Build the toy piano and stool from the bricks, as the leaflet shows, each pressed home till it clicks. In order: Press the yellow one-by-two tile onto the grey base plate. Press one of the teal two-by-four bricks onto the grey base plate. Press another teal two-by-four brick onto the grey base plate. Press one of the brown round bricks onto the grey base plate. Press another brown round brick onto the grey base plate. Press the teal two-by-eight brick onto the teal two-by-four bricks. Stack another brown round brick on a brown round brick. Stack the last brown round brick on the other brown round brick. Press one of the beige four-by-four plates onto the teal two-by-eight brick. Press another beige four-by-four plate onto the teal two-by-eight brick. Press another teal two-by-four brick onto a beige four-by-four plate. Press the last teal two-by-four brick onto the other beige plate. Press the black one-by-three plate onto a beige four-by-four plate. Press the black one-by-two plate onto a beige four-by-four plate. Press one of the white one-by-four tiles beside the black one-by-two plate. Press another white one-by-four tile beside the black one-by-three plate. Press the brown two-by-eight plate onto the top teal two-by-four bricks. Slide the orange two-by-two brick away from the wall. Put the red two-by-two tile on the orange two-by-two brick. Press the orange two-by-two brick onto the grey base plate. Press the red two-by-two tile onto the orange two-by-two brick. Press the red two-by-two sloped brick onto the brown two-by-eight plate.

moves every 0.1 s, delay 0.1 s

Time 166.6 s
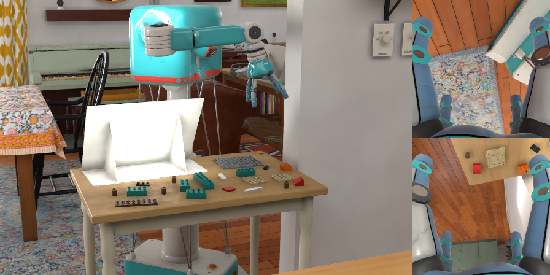C514 R548581708526597503561482577126t500427623i572500623m500572623r428500623e463535695 L478720932505600493579492439126t500573623i573500623m500427623r427500623e470594929

hold
hold
hold
hold
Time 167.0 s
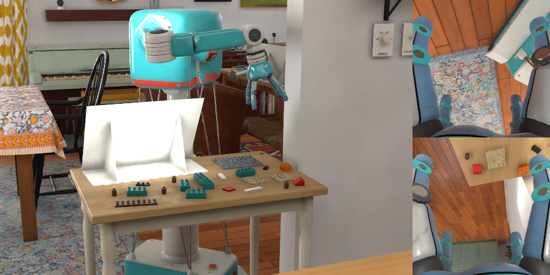C514 R548582708526597503561481577126t500427623i572500623m500572623r428500623e463539695 L477721932505600493579492439126t500573623i573500623m500427623r427500623e466597925

Ri501500500r499500500
Ri506500498r494500498
Ri512500494r488500494
Ri518500489r482500489
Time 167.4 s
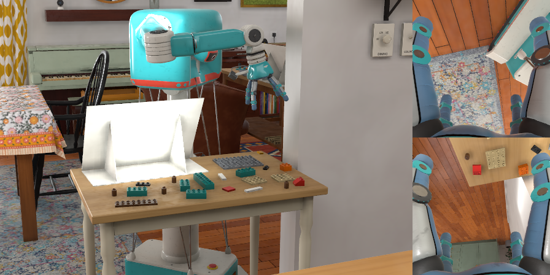C514 R548583708526597503561481577126t500427623i576500622m500572623r424500622e463539695 L477721932505600494579492439126t500573623i573500623m500427623r427500623e466597925

Ri516500489r483500489
Ri513500491r487500491
Ri508500494r493500494
hold
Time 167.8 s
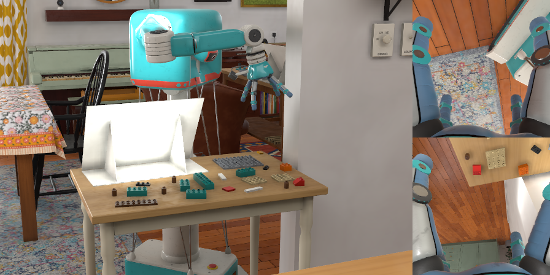C514 R548583708526597503561481577126t500427623i593500611m500572623r406500611e463539695 L477721932505600494579492439126t500573623i573500623m500427623r427500623e466597925

Rr498500498
hold
Re500490499 L500499499
Re499479498
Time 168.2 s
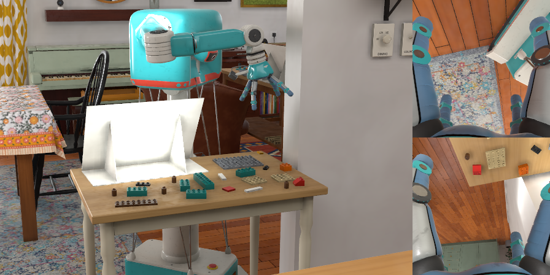C514 R548583708526597503561481577126t500427623i595500609m500572623r404500609e463539695 L477721932505600494579492439126t500573623i573500623m500427623r427500623e466597925

Re500476499
Re500478498
Re501479501
Re501481501
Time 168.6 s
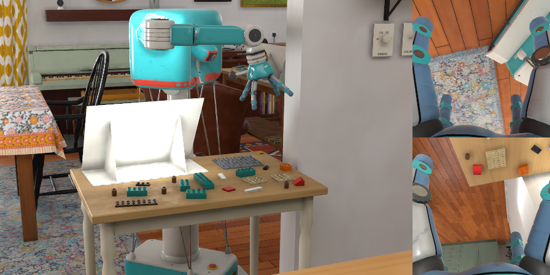C514 R548583708526597503561482577126t500427623i595500609m500572623r404500609e463529695 L477721932505600494579492439126t500573623i573500623m500427623r427500623e466597925

Re500481501
Re500485501
hold
R499500500
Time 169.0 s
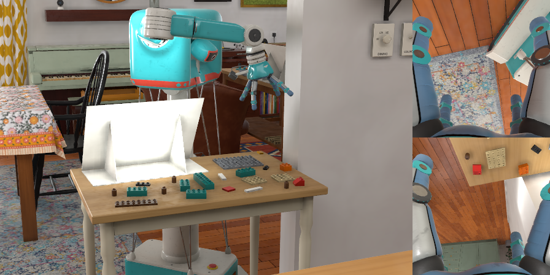C514 R548583708526597503561482577126t500427623i595500609m500572623r404500609e463522695 L477721931505600494579492439126t500573623i573500623m500427623r427500623e466597925

hold
hold
hold
R491501508500492501500t500507500m500494500
